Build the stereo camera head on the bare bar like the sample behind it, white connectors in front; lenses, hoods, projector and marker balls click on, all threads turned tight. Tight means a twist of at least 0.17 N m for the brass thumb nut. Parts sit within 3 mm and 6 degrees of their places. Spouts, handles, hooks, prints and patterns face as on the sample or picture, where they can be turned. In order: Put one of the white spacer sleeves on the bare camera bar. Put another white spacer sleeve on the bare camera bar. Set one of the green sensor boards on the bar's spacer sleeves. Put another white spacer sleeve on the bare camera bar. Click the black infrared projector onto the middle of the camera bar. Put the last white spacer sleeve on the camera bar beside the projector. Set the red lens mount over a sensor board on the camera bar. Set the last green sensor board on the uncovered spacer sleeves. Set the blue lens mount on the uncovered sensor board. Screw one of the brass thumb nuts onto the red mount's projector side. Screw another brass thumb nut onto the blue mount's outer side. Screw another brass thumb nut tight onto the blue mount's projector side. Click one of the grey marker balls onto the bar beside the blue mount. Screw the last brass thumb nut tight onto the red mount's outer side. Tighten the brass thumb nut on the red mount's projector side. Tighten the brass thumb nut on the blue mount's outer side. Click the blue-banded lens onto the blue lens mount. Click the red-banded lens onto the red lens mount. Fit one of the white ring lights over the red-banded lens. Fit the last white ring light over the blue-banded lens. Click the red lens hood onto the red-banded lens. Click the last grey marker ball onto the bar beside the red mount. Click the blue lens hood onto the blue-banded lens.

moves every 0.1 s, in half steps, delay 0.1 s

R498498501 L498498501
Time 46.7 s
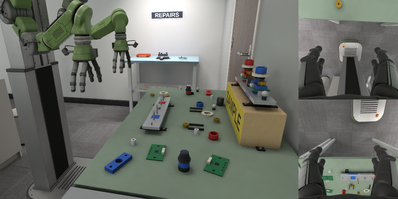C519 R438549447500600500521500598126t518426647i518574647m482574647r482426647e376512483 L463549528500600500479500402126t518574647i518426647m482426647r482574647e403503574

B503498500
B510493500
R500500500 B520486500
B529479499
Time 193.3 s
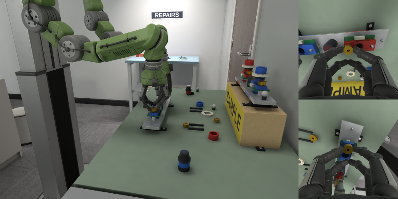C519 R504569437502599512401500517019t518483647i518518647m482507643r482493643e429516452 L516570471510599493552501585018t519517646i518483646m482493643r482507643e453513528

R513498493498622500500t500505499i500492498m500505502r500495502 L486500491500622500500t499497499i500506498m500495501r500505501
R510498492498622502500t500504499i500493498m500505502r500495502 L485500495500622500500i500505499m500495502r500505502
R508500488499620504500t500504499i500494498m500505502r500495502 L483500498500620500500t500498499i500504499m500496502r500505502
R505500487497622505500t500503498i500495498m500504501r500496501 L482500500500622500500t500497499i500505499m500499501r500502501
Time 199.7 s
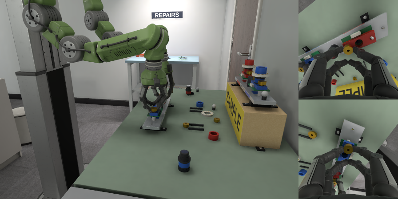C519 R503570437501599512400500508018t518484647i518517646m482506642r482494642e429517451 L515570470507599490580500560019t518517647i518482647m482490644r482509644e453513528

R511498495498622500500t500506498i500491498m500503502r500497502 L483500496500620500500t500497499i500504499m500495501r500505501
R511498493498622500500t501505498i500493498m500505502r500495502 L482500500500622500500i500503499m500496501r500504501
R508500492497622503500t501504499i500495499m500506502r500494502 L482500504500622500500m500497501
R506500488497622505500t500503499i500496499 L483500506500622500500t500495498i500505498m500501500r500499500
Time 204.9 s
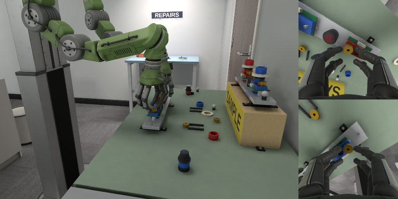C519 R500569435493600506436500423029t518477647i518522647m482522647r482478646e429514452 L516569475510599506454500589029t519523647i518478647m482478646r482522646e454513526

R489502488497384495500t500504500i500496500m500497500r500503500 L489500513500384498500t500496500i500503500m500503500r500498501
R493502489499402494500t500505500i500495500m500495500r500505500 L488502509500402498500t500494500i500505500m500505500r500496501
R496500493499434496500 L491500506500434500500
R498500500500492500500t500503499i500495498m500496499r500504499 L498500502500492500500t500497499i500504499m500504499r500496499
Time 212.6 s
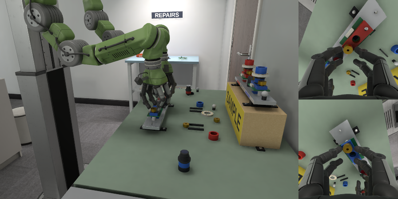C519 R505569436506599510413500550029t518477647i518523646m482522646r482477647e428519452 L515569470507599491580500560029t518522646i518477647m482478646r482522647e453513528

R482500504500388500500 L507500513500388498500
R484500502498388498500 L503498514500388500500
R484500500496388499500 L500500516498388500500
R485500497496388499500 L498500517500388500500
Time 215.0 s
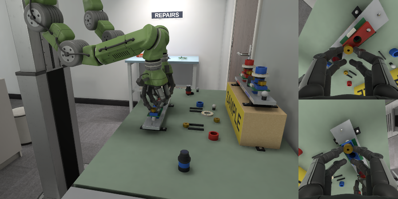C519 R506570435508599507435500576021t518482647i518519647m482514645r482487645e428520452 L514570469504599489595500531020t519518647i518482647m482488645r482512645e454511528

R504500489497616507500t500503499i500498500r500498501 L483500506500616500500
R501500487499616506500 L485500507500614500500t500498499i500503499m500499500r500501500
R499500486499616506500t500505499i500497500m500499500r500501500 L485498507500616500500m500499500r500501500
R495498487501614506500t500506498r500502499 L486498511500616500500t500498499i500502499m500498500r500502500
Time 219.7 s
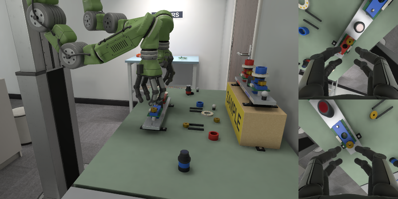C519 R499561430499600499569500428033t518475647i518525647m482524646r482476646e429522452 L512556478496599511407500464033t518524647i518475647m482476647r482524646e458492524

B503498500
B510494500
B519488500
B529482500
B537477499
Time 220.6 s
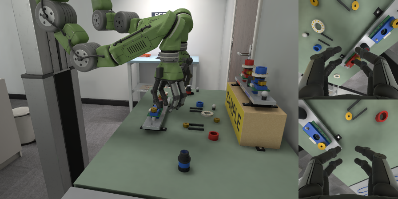C519 R517561412499600499569500428033t518475647i518525647m482524646r482476646e447522434 L530556460496599511407500464033t518524647i518475647m482476647r482524646e476492506

B551468500
B549470499
B544472499
B539475499
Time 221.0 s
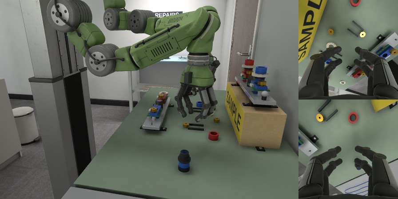C519 R537561391499600499569500427033t518475647i518525647m482524646r482476646e469522412 L550556439496599511406500465033t518524647i518475647m482476647r482524646e498492483

B532480500
B524486500
B514491500
hold
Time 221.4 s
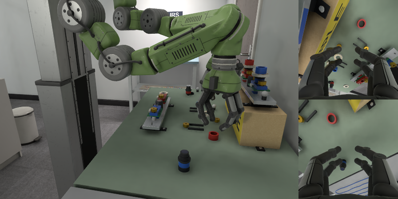C519 R548562381499600499569500427033t518475647i518525647m482524646r482476646e478522403 L561557428496599512406500465033t518524647i518475647m482476647r482524646e507492475

hold
hold
hold
hold
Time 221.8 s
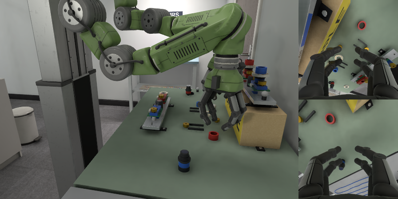C519 R547561381499600499569500427033t518475647i518525647m482524646r482476646e477522403 L560556429496599511406500465033t518524647i518475647m482476647r482524646e507492475

hold
hold
hold
hold
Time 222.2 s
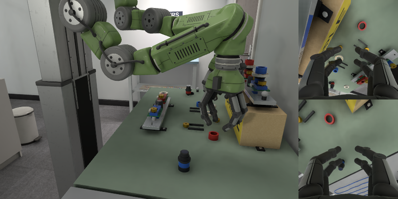C519 R548562380499600499569500427033t518475647i518525647m482524646r482476646e478522403 L561556428496599511406500465033t518524647i518475647m482476647r482524646e507492474

hold
R497498505500494500500t500499500i500501500m500502500r500498500 L497492505500498500500t500499499i500502499m500502499
R498498509500486500500 L502488508500492500500t500499500i500502500m500501500r500499501
R496500519498468500500i500501500 L504486518498480500500
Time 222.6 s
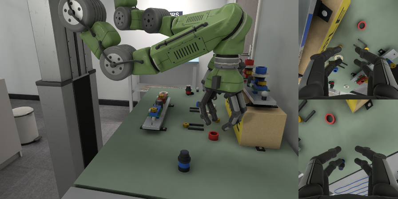C519 R548561381499600499571500430034t518475647i518525647m482525647r482475646e478522403 L561555429496599511407500463031t518523646i518476647m482476646r482524646e507491475

R493498530498446500500i500501500 L505486530498468498500r500499500
R489496542498426500500 L508490545497452497500
R487498550498414500500 L509496557497438497500
R487498552498408500500 L510498563497430497500
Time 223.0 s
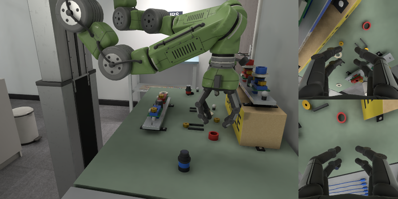C519 R547561386499600497591500459035t518474647i518526647m482526647r482474646e475522405 L562553434495599509417500444030t518523647i518477647m482477647r482523647e506493478

R487498550496408501500 L510498563497428497500
R486500548496408501500 L512498563497426497500
R487500550498408500500 L512500563497426497500
R487500550500406498500 L510502563499426496500
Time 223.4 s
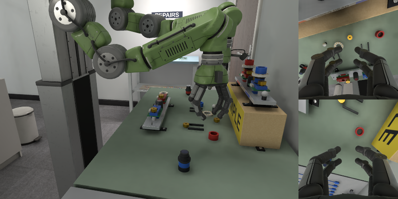C519 R544561398502600495594500534036t518474647i518526647m482526647r482474646e469522409 L565553449494600502464500407030t518523647i518477647m482477647r482523646e503498489

R486504548500406498500 L510504563501428496500
R486512548498408498500 L510514563501428496500
R486518548498408498500 L510528561501428496500
R486522548500406498500 L509546557503432495500
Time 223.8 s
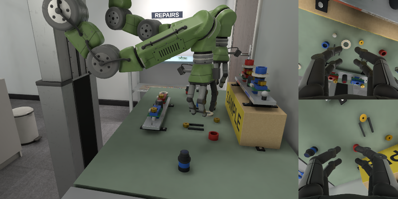C519 R542562407506600496558500581036t518474647i518526647m482526647r482474646e464522411 L568554460497600499511500401030t518523647i518477647m482477647r482523646e501502494

R486524548502408498500 L510558551503440495500
R486526548502408498500 L507566539503454495500
R486528548501408496500 L503566524502470498500
R488526546501408496500 L501558512500484498500
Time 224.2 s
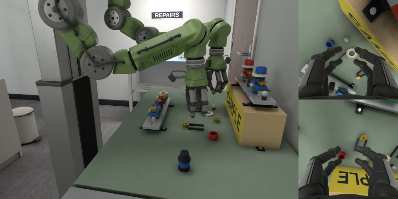C519 R539568419508600502484500599036t518474647i518526647m482526647r482474646e458523412 L570568472500600500554500416030t518523647i518477647m482477647r482523646e498511498

R486526546502408498500 L499546504500494498500
R486526548502408498500 L498528502
R488526546503410497500 L498514500
R489524542504420499500
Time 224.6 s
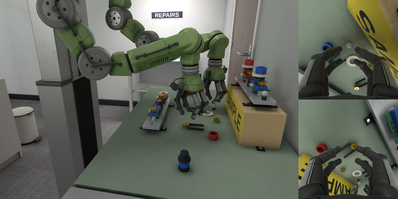C519 R537574428507599507431500573036t518474647i518526647m482526647r482474646e457524412 L571577473500600500558500419030t518523647i518477647m482477647r482523646e498513498

R492522535502434500500
R495516522502456498500
R496510509502478498500
R497502503502492500500
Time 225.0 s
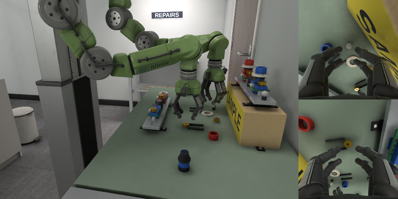C519 R536579436504599512405500530036t518474647i518526647m482526647r482474646e458524413 L571577473500600500558500419030t518523647i518477647m482477647r482523646e497513498

hold
R498498500500500500500
hold
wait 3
R500500498 L500500498
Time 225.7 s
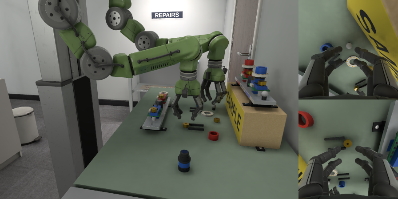C519 R535579436503599512404500528036t518474647i518526647m482526647r482474646e458524413 L571577473500600500558500419030t518523647i518477647m482477647r482523646e497513498

hold
hold
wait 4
R498504498 L498500500
R497510497 L498504498
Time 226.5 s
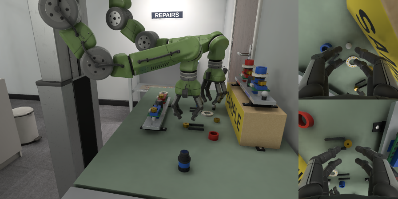C519 R535579436503599512404500528036t518474647i518526647m482526647r482474646e458524413 L571578472500600500558500419030t518523647i518477647m482477647r482523646e498513498

R497522497 L498514498
R498530498t500504500i500497500m500497500r500502500 L500522498
R498526498t500506500i500495500m500495500r500508500 L500524498
R498514500500500498500t500506500i500495500m500495500r500509500 L498524500t500497500i500504500m500503500r500498500
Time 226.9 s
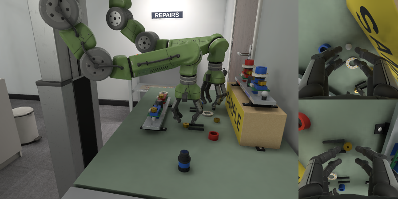C519 R535584435503599512404499528032t518477647i518525647m482525647r482475646e458525413 L571581472500600500558500419030t518523647i518477647m482477647r482523646e498514498

R498506500t500506500i500495500m500495500r500504500 L496518501t500495500i500506500m500505500r500495500
Ri500495500m500495500r500504500 L498508500t500495500i500506500m500505500
Rt500502499i500498499m500498499 Lt500495500i500506500m500505500r500495500
Rt500506497i500491497m500492497r500509497 L498500500t500495500m500505500r500495500
